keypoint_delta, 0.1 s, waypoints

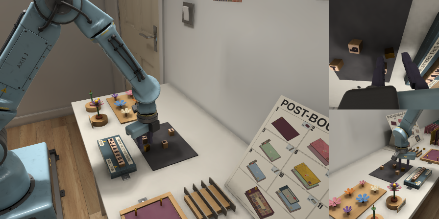R -58 507 677, 1 100 0, -72 1 -69, 32. Camera 549, 0 49 87, 100 1 0

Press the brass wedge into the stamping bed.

R498510500500500499500500498
